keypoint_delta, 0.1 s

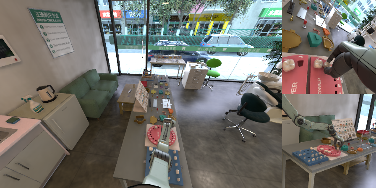R 291 898 624, 0 100 0, 63 0 77, 9, tips 19 35 148, 22 72 150, 8 54 76, -14 52 68. Base. Head 5 36. Camera 939, 0 59 81, 100 0 0

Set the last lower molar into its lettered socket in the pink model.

R499509499506500507495500493t503523493i503477491m500500500r500500500 B500500500
